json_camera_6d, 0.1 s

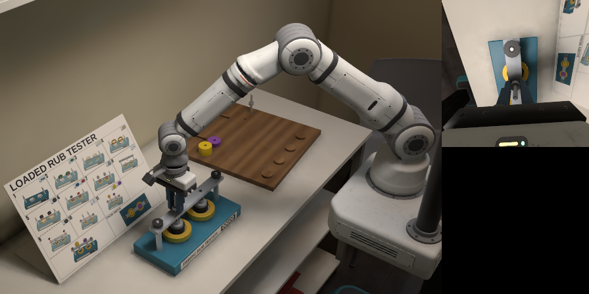R -122 159 1586, -1 81 59, -80 -36 48, 19. Base. Camera 1203, 1 -81 -58
{"arm": {"position": [-0.122, 0.159, 1.586], "rotation": [-0.595, 0.465, -0.655, -0.804, -0.356, 0.477], "gripper": 0.019}, "base": [0.000, 0.000, 0.000]}

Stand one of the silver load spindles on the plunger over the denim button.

{"arm": {"position": [-0.122, 0.159, 1.586], "rotation": [-0.595, 0.465, -0.656, -0.804, -0.356, 0.476], "gripper": 0.029}, "base": [0.000, 0.000, 0.000]}
